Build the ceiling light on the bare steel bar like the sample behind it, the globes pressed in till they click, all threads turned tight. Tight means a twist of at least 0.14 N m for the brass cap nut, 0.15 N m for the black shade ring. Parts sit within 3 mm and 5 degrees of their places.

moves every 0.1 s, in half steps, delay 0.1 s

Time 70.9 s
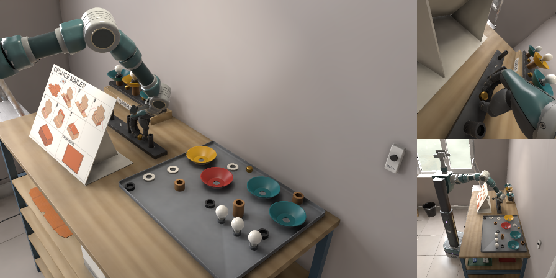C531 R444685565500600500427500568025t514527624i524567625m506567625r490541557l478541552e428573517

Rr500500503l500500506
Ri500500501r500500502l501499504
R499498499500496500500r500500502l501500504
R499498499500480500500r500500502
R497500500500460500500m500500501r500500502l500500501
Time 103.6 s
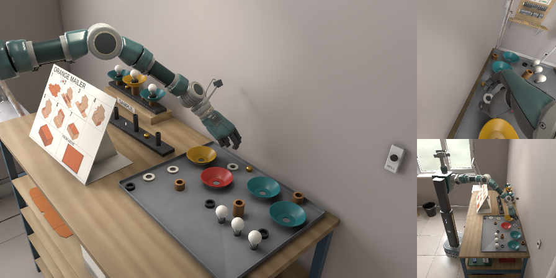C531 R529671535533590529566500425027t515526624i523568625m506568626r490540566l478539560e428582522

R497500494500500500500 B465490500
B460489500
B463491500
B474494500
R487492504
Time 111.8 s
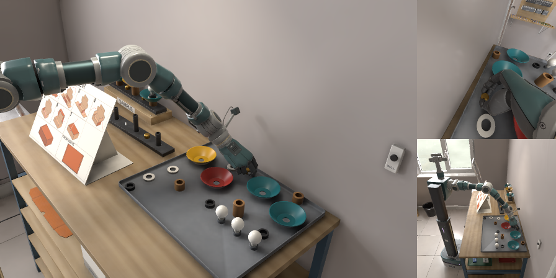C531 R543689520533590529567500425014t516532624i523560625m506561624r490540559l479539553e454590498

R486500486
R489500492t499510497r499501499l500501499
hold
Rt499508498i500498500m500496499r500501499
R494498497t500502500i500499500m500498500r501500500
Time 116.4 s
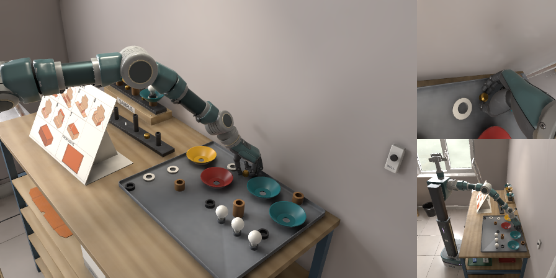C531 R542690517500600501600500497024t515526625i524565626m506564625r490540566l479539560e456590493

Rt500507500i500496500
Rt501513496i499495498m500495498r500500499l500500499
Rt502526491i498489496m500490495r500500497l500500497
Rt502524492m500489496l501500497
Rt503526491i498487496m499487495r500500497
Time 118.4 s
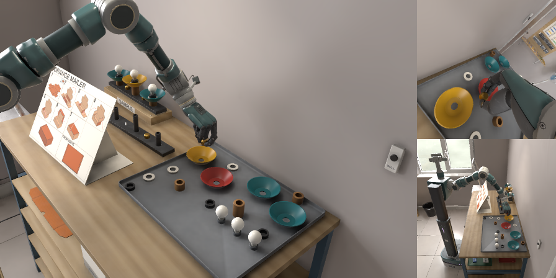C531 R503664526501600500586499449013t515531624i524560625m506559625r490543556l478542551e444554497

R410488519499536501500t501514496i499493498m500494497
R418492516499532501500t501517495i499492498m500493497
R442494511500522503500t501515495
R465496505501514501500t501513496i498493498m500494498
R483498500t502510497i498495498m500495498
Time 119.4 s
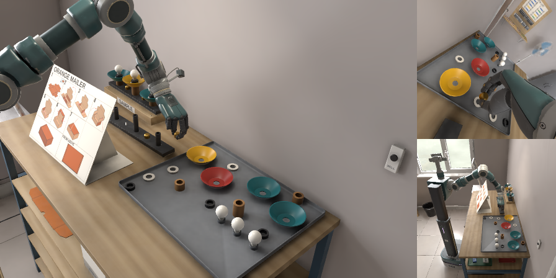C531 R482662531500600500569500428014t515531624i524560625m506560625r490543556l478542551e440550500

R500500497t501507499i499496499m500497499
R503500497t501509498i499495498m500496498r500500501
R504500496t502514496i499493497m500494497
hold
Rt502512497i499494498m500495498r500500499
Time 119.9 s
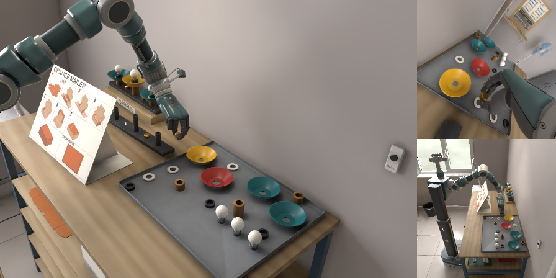C531 R483662531500600500569500428013t515531625i524559625m506560625r490543557l478542551e440551500

Rm500494498
Rt502513496i498493498
B503501500
Rt501510497i498494498m500495498 B510503500
Rt501509497i499495498m500496498 B519505500
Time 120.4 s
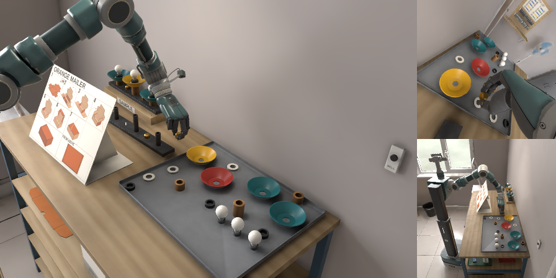C531 R483662531500600500569500428013t515532624i524560625m506560625r490543556l478542551e440551500

Rt501508498 B528508500
Rt501509498i499494498 B536511500
Rt501513497i498492498m500494498 B544513500
Rt501516495i498491497m500493497 B550514499
Rt501515495i498492497 B554515499
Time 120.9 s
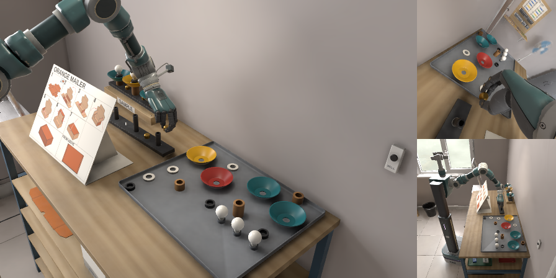C531 R468662546500600500569500428013t515532625i524559625m506559625r490543556l478542551e425551516

Rt501512497i499494498m500495498 B556516499
R497500500t502509498i499495499m500496499 B558517500
Rt502508498m500496498 B559517500
Rt501507498i499496498m500497498 B558517499
Rt500505499i499497499m500497499 B555516499
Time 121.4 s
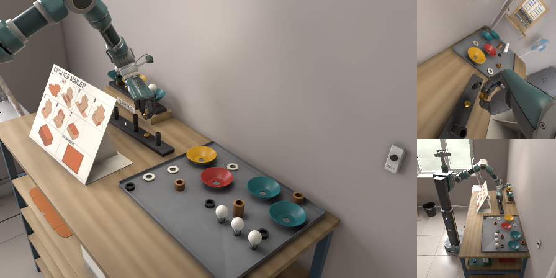C531 R448662568500600500569500427013t515531625i524560625m506560625r490543556l478542551e408551535

Rt500504499m500498499r500500501l500500501 B551515499
Rt501507498i499496499m500497499r500499502l501499502 B546513500
Rr500500501l501500501 B540512500
B533509500
Ri499495498 B525507499
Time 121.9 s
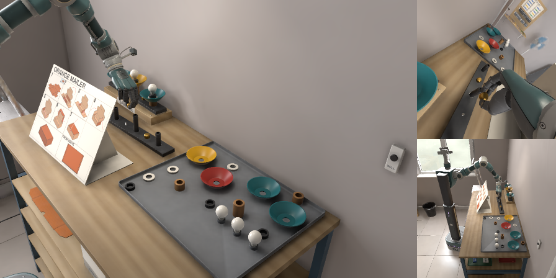C531 R431662587500600500569500427014t515531625i524560625m506560625r490542558l479541552e390551554

Rt501510498i499494498m500495498 B516504499
Rt501511497r500500499l500500499
Rt501512497i498493498m500494498
Rt501511497i498494498m500495498
Rt501509497i499495498m500496498r499501499
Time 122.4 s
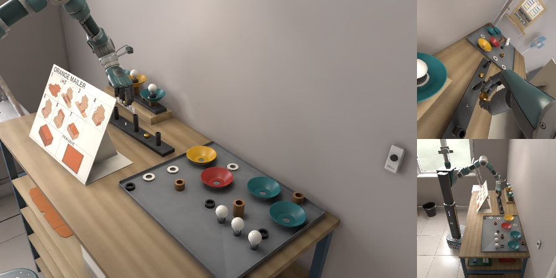C531 R428662590500600500569500427013t515531625i524559625m506559625r490542557l478541551e385551560

Rt501508498
Rt501507499i499496499m500497499
Rt501510497i499495498m500496498
Rt501513496i498493498m500495498
Rt501511497i499494498
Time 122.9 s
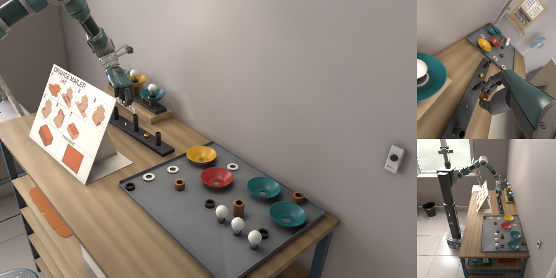C531 R427662591500600500569500427013t515531625i524559625m506559625r489543556l478542551e385551560

hold
Rt501511497i499493498
R497500497500496500500
R494500500500488500500t501510497
R493502502500478500500i498494498
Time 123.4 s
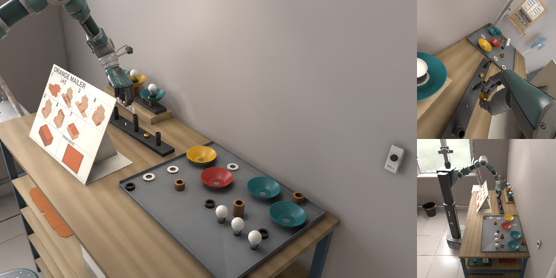C531 R427662591500600500570500429013t515531624i524559625m506559625r489543556l478542551e385551560

R492504503500470500500t501509498i498495498m500496498
R492512503500470500500
R492526503501476501500
R493544502501482501500t501510497i499494498
R494558500501484499500
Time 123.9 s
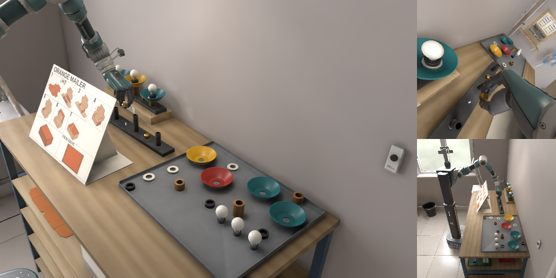C531 R425667592500600500585500447014t515531625i523559625m506559625r489543556l478542551e384550560

R494558500501486499500
R496542499500490500500t501512497m500495498
R497522497500494500500t502515496i499492497m500494497
Rm500493497
R497500497
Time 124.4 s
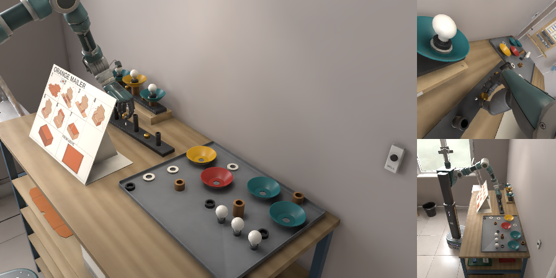C531 R425678592500600500589500455013t515531624i524559625m506559625r489543556l478542551e387558564

Rt501513496m500494497
Rt501512497i498493498m500494498
Rm500495498
Rt502511497i498494498
Rt502510497m500496498
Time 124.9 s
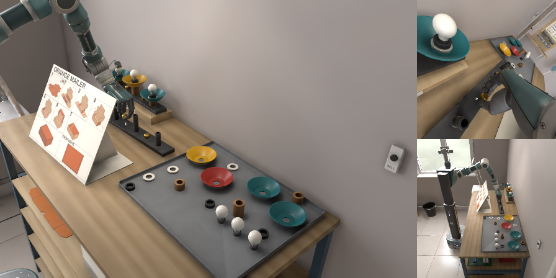C531 R425678592500600500589500455013t514531625i524559625m506559625r489543556l478542551e387558564

Rt501508498i499495499m500497499
R499502499t501507498i499496499
R500510503
R501518504r500499501
R501524501t501506499i499496499m501498499l500500501
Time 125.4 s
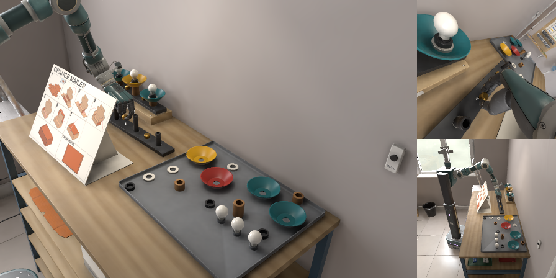C531 R425679593500600500589500455014t515531625i524559625m506559625r489543556l478542551e387559564

R499522499
R499512499i499496498
R499506496r500500501
Rt501505499i499498499l501499501
R499504496r500500502l501499502
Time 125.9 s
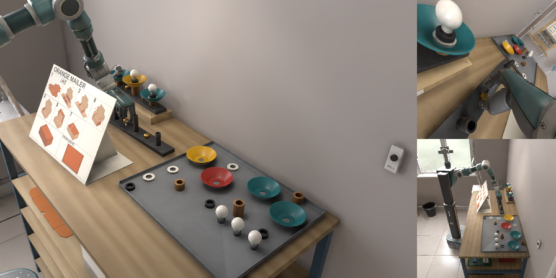C531 R425684593500600500589500455014t515530625i524559625m507560625r490542558l478541552e389563565

Rt501508498i499496499
R499504499r501500500l501500500
Rr500500499
hold
hold
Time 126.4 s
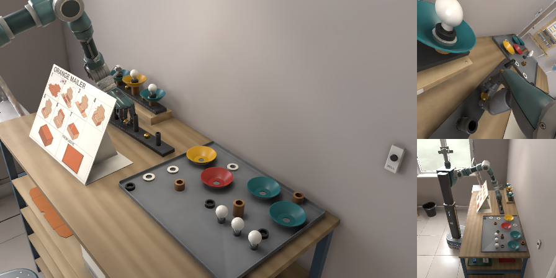C531 R425685593500600500589500455014t515530625i523560625m507560625r490542559l479541553e389564565

R499502496
R499504496
R499506496
R500506497
R500506497
Rt501509498m499497499r500501499l500501499
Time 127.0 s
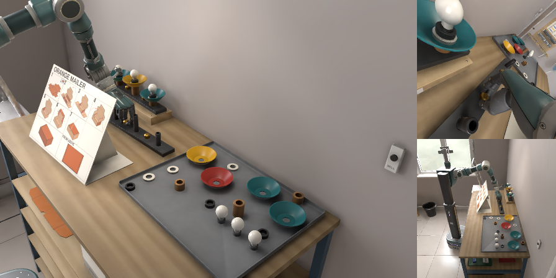C531 R425685593500600500589500455014t515530625i523560625m507559625r490542558l479541553e389565565

Rt501510497i499495498r500501498
Rl500501498
hold
R497502497t501514496i499494498m500496498r500500499
R496500496t502520494i499491497m500493497
R493498493t502522493i498489497m500492497
R490498490i498489496
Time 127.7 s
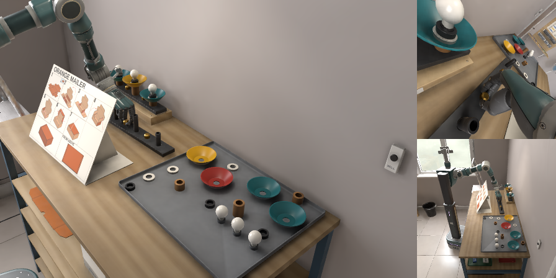C531 R425686593500600500589500455013t515531624i524559625m506559624r490543556l478542551e389566565

R487500487t501519494
R486500486t501515495i498491497m500494497
R486500486t501511497i499493498m500496498
R487500490t501509497i499494498
R490500493t500507498i499495498m500497499
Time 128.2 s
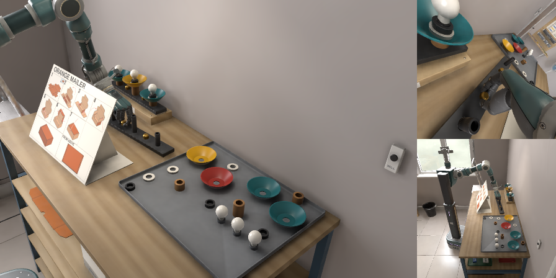C531 R423686591500600500589500455013t515532624i524560625m506559625r490543556l478542551e389564565

R491500494t500506498m500498499
Ri498493498m500497499
Rt501511497i498491497m500494498
Rt501516495i498489496m500492497
Rt502518494i497488495m500491496
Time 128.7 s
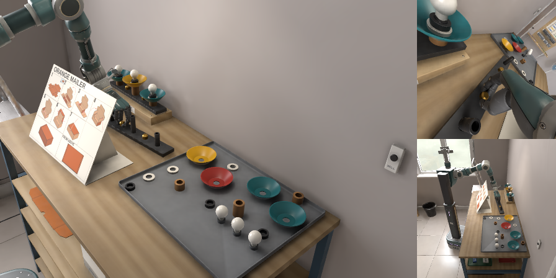C531 R422686590500600500589500455013t515532624i524560625m506559625r490543556l478542551e389564565

Rt502517495i497489496m500492497
R496498499500514500500t502518494i497488496m499492496
R496498499500534500500
R497498500500564500500
R499498501501592499500
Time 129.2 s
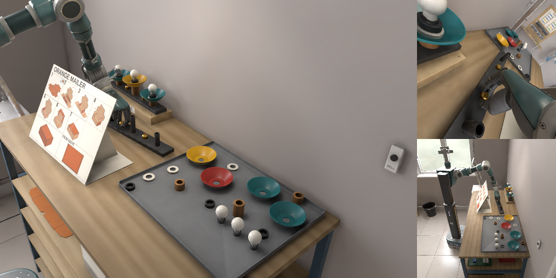C531 R422686590500600500576500435012t515532624i524560625m505559624r490543556l478542551e390567565

R499498501500610500500
R499498501500616500500
R499498501500616500500
R499498501500616500500
R500498500501616501500
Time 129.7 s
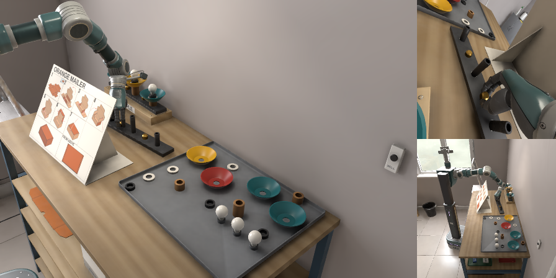C531 R422686590500600499483500402012t515533624i524560625m505559624r490543556l478542551e395582563

R500498500501616499500
R500498500501616499500
R500498500500616500500
R501498499500616500500
R500498497500614500500
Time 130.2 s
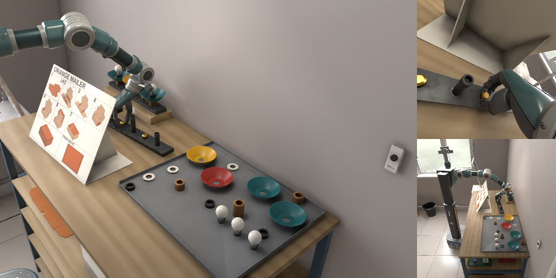C531 R422686590500600500410500457012t515533624i524560625m505559624r490543556l478542551e396587562

R500498497501616499500
R500498497501616499500
R500498497500600500500
R500498497500574500500t502516495m500492497
R500498497501544499500t501508498i499494498m500496499
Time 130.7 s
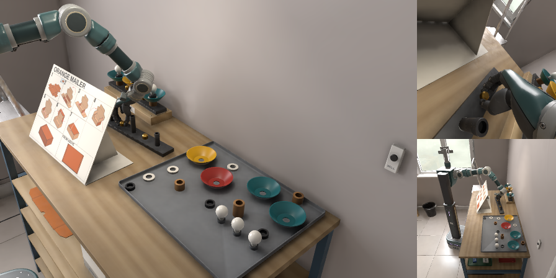C531 R422686590499600500414499550012t514533624i524560625m505559624r490543556l478542551e395578562

R500498497501518499500t500499500i499500500m500500499
Ri500501500m500501500
Rt500498500i500501500m500501500
Rt500498500i500501500m500501500
Rt500496500i500502499m500502499
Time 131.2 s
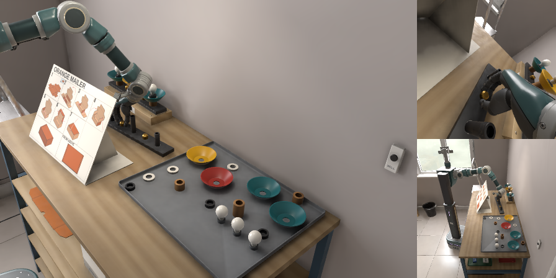C531 R422686590500600500422499562017t514531624i524563626m505562625r490543556l478542551e395575561

Rt500494500i499506499m500507499r500499504l500499501
Rt501495500i499507499m501508500l501498505
R496498499500500500500i499506500r500497504l500499504
Ri500501500m501502500r500499505l500499503
Rt500499500m500500501r500499505l501498503
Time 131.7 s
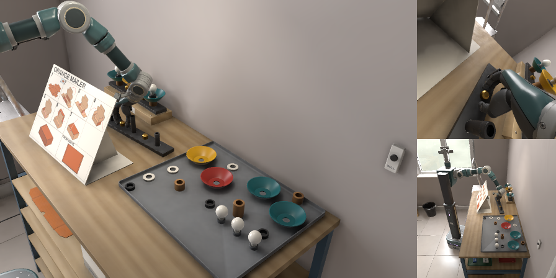C531 R423686590500600500421500562031t515525624i523571625m506570625r490541561l478540555e395575561

Rl501498503
R497500500500486500500
R497498500500466500500r500500501
R497498500500436500500r500500501l500501501
R496498499501406499500
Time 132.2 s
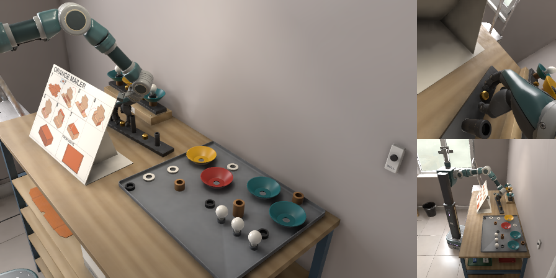C531 R422685590500600500409500540031t515524624i524570625m506570626r490540565l479538558e395578562

R497500497501390499500
R499498499500386500500l500500501
R497498497500384500500
R497498497500384500500
R497496497499384499500
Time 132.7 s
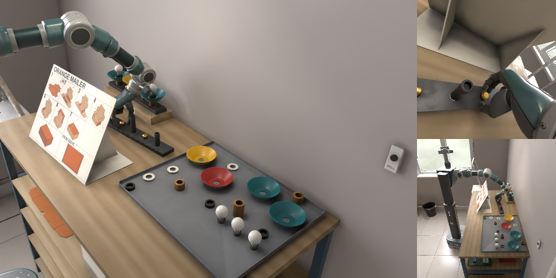C531 R422686590500600501418500442031t515524624i524570625m506570626r490540566l479539559e396586562

R497496497499384499500
R497496497501384499500
R497496497501384499500
R499496496500384500500
R499498496500384500500
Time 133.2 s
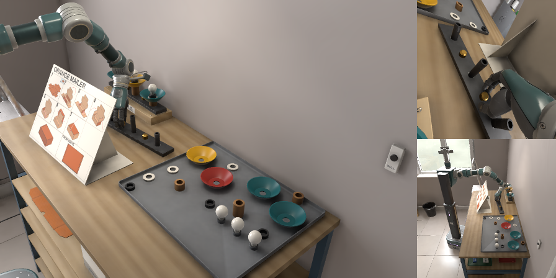C531 R422685590500600501500501400031t515524624i524570625m506570626r490540566l479539559e395580564

R499498496501384499500
R499496496501386499500i500501500m500499499
R499496496500402500500t500503500i500497500m500496499
R499498496500426500500
R500498497501456499500
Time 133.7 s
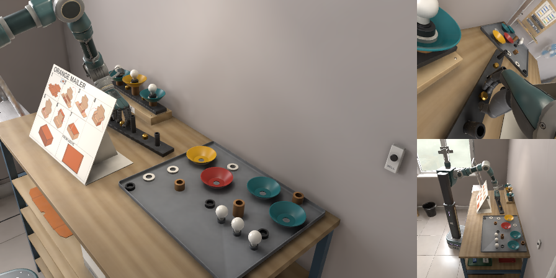C531 R422685590499600500586500449026t515526624i524568625m506567625r490540566l479539559e388564566

Rt500503500i500500501
Rt501509498i500497499m500496499r500500498l500501498
Rt500501500i500499500m501500500r499500500l501500500
R497500497500500500500t500498501r500500501
R500500497i500498501m500497501r500500501l500500501
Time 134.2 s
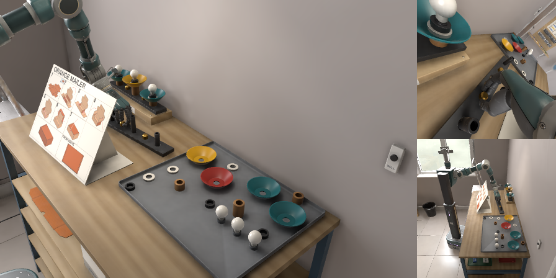C531 R422685590500600501589500455020t515530624i524566625m506564624r490540565l479539559e388563566

R501500499i500496501
Ri500495500
R500498497t500503500i500499500m500499500
R500498497500514500500t500510498i500497499m500497499r500500499
R499498499500534500500t501516496i499494498m500494498r500500497l501500497
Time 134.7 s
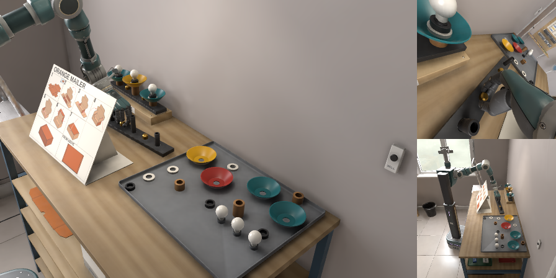C531 R422685590500600500589500455019t515528625i524562626m506561625r490540566l478539559e388563566

R499498499499564499500t502522493i499491497m500491496
R500498497499592499500r500500497
R499498499500610500500t504520493i498491497m499491496r500500497l501500498
R499498499500616500500m499491496l501500498
R499498499500618500500r500500497l500500498
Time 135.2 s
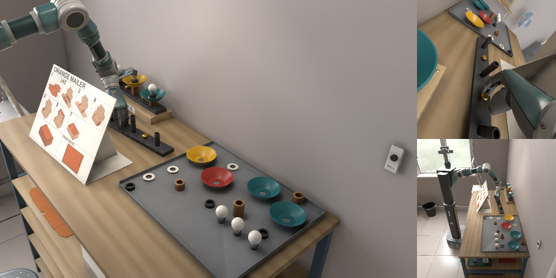C531 R422685590500600500526500403012t514533624i524560625m506560625r490540561l479539555e393575564

R497498497500618500500r500500497l500500498
R497498497500618500500
R496498496500616500500r500501497l500501498
R496498496500616500500
R494498494500616500500
